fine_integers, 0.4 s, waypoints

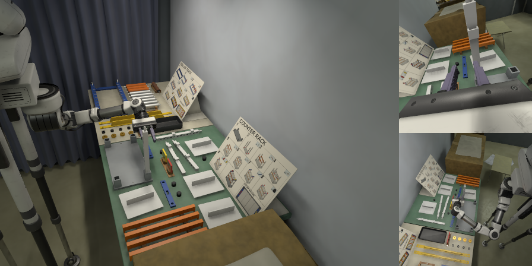R 626 -3 187, 0 -94 -34, -100 0 0, 36. Base. Camera 394 -1014 908, 36 75 -55, 92 -40 6
62611,-259,18692,14624,-14548,10236,3644,0,0,0

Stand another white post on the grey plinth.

74597,8295,10354,17115,-17143,7869,4238,-2,-1,0
